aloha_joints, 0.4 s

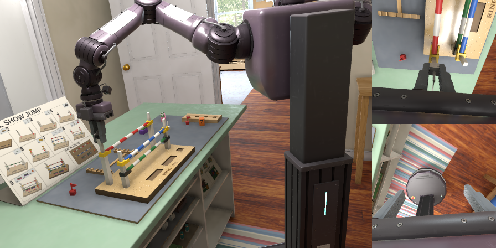R joints 122 36 -106 113 -84 25 165, 420 -136 1099, 0 0 -100, 0 -100 0, 110. L joints 128 40 85 102 60 24 -93, 59 653 1020, -4 2 -100, -55 -84 0, 17. Torso joints 765. Base. Camera -910 471 1379, 93 -10 -34, -15 -98 -11
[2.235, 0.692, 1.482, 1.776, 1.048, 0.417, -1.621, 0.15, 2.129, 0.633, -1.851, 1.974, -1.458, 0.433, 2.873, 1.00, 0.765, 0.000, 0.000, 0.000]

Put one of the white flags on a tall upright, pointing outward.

[2.222, 0.704, 1.508, 1.775, 1.032, 0.399, -1.623, 0.08, 2.129, 0.633, -1.851, 1.974, -1.458, 0.433, 2.873, 1.00, 0.765, 0.000, 0.000, 0.000]
